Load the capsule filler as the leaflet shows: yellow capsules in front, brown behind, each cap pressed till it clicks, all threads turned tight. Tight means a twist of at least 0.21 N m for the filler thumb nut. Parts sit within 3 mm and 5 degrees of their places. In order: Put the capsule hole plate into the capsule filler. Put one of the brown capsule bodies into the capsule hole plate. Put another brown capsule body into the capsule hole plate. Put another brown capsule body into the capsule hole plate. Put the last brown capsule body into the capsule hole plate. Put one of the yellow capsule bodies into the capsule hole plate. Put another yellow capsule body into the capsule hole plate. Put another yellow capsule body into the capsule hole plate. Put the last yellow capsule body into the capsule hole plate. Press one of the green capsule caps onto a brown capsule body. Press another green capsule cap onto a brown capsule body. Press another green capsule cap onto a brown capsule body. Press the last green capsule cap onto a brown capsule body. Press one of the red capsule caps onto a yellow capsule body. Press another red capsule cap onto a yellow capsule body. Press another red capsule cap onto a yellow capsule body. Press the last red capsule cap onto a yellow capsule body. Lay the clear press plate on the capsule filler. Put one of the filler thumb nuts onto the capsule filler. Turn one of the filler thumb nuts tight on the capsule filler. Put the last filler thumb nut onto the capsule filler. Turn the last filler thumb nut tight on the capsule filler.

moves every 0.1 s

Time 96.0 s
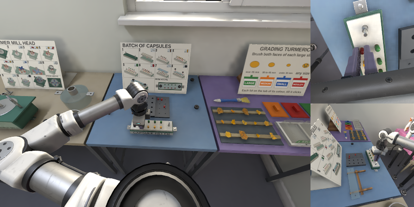C548 R483639335500600500504500600009e415578276

R500507500
hold
hold
R500503500
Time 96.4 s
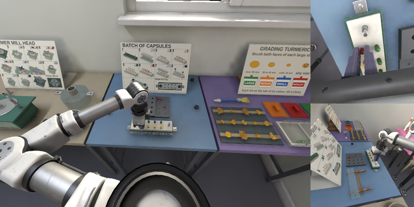C548 R483639335500600500504500600009e415578276

R500500500500500500506
R500500500
hold
hold
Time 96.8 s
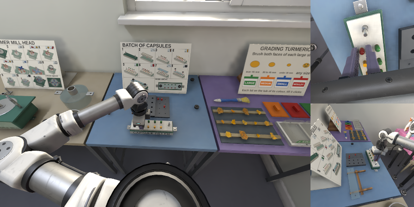C548 R483639334500600500504500600015e415578275

R500499500
R500492500e501500501
R502483502
R510478512
